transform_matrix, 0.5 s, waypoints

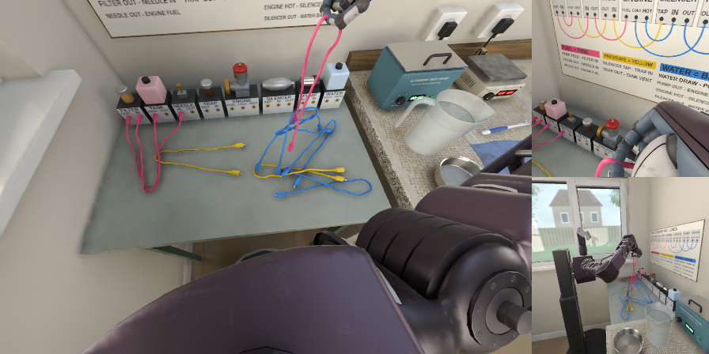R 411 -226 371, 3 61 -79, 100 -6 0, 0, tips 14 29 91, 16 41 91, 6 38 53, -8 36 47, -19 35 43. Base. Head -19 62. Camera 111 -24 521, 44 -15 -88, -33 -94 0
matrix: 0.046 0.998 0.034 0.411 0.788 -0.058 0.613 -0.226 0.614 -0.001 -0.790 0.371; gripper: 0.000; thumb: 0.014 0.029 0.091; index: 0.016 0.041 0.091; middle: 0.006 0.038 0.053; ring: -0.008 0.036 0.047; little: -0.019 0.035 0.043
base: 0.000 0.000 0.000
head: -0.339 1.084

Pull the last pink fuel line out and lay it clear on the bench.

matrix: 0.046 0.998 0.034 0.411 0.788 -0.057 0.613 -0.226 0.614 -0.001 -0.789 0.371; thumb: 0.017 0.052 0.075; index: 0.021 0.020 0.072
head: -0.337 1.083
